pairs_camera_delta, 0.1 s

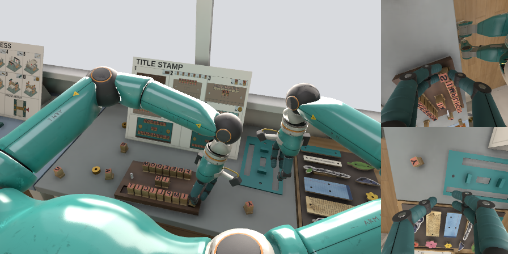R 250 120 731, -1 78 62, 10 -62 78, 28, tips 0 -23 145, 12 22 147, -12 22 147. L 20 191 713, -26 80 54, -52 35 -78, 13, tips 0 15 145, 12 -13 146, -12 -16 147. Base. Camera 1451, 1 -78 -63

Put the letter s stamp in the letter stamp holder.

R: position x=+0 y=+0 z=+0 thumb thumb_x=+0 thumb_y=+0 thumb_z=+0 index index_x=+0 index_y=+0 index_z=+0 middle middle_x=+0 middle_y=+0 middle_z=+0 | L: position x=-3 y=+1 z=+1 rotation rx=+3.0 ry=+4.2 rz=-5.1 grip=-2 thumb thumb_x=+0 thumb_y=-1 thumb_z=+0 index index_x=+0 index_y=+0 index_z=+0 middle middle_x=+0 middle_y=+1 middle_z=+0 | base forward=+0 left=+0 turn_left=+0.0
